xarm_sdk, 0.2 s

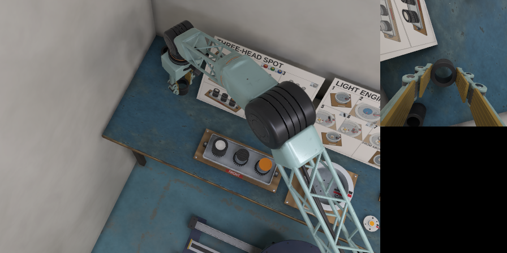R 847 -532 84, 1 0 -100, 42 91 0, 56. Base. Camera 571 40 1412, 12 -30 -95, -92 -40 1
arm.set_servo_cartesian([847.2, -532.2, 83.8, 180.0, 0.5, 155.0])
arm.set_gripper_position(273)
base.move(0.0, 0.0, 0.0)

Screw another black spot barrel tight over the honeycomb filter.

arm.set_servo_cartesian([824.7, -519.8, 116.3, 179.7, 0.0, 173.6])
arm.set_gripper_position(227)
base.move(-0.1, 0.0, 0.0)
